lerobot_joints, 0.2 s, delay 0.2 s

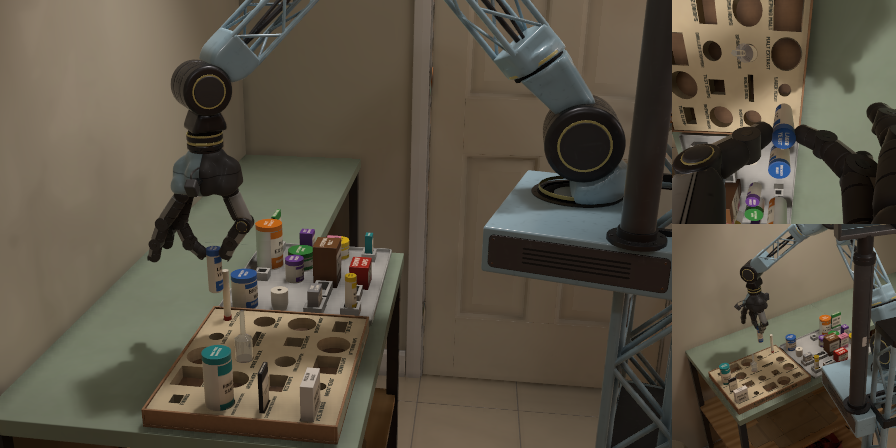R joints -12 35 29 102 -21 49 36, 612 359 193, 0 -1 -100, 97 24 -1, 21, tips 0 -23 175, 30 95 176, 0 21 177, -30 95 176. Torso joints 517. Camera -119 1474 717, 38 -86 -34, -91 -40 -1
{"j1.pos": -11.8, "j2.pos": 34.6, "j3.pos": 28.5, "j4.pos": 102.3, "j5.pos": -21.4, "j6.pos": 48.9, "j7.pos": 36.5, "grip.pos": 14, "thumb_x.pos": 0.0, "thumb_y.pos": -23.3, "thumb_z.pos": 175.0, "index_x.pos": 30.3, "index_y.pos": 95.0, "index_z.pos": 176.4, "middle_x.pos": 0.0, "middle_y.pos": 20.5, "middle_z.pos": 177.1, "ring_x.pos": -30.3, "ring_y.pos": 95.0, "ring_z.pos": 176.3, "t1.pos": 516.6}

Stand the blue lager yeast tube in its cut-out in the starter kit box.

{"j1.pos": -14.8, "j2.pos": 39.7, "j3.pos": 25.4, "j4.pos": 103.4, "j5.pos": -24.0, "j6.pos": 42.3, "j7.pos": 39.1, "grip.pos": 4, "thumb_x.pos": 0.0, "thumb_y.pos": -17.1, "thumb_z.pos": 172.7, "index_x.pos": 30.3, "index_y.pos": 94.5, "index_z.pos": 176.6, "middle_x.pos": 0.0, "middle_y.pos": 9.3, "middle_z.pos": 173.2, "ring_x.pos": -30.3, "ring_y.pos": 94.6, "ring_z.pos": 176.5, "t1.pos": 516.7}
